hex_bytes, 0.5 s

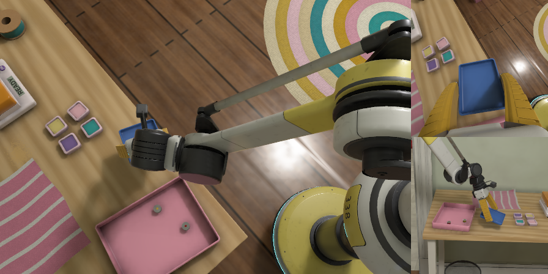R -169 873 313, -24 89 38, 92 8 39, 96. Camera 964, 0 94 35, 100 0 0

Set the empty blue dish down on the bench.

6FF82CAC17F2B4168A3D0
